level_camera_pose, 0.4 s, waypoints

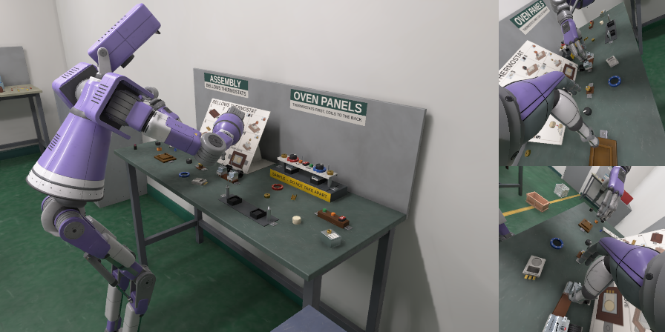R -149 583 1586, -1 100 0, -72 0 70, 66, tips 15 5 124, 24 84 126, 6 89 125, -10 40 67. L -385 540 1754, 0 100 0, -94 0 33, 96, tips 15 12 123, 21 -106 124, 4 -106 125, -13 -107 122. Base. Camera 1493, 0 37 93, 100 0 0
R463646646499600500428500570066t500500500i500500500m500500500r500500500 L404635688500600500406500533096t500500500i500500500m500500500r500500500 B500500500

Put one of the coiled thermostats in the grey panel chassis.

R469651652500600500428500570041t500514500i500490500m500488500
